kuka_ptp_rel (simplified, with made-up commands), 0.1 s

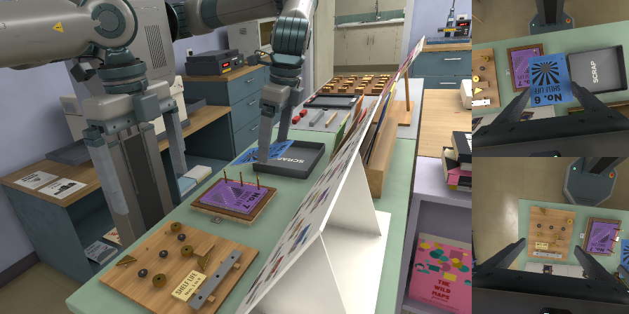R joints 91 66 -90 120 91 -90 53, 504 -371 186, 0 0 -100, 0 100 0, 128. L joints 96 7 -107 82 -70 78 -106, 569 -49 130, -22 0 -98, -5 100 1, 107. Torso joints 784. Camera 891 -651 431, -53 73 -42, 83 54 -11

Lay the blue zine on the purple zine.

L: PTP_REL {A1 -1.92, A2 -2.98, A3 0.63, A4 -4.97, A5 2.12, A6 2.38, A7 -1.63}
L: GRIP(96.9)
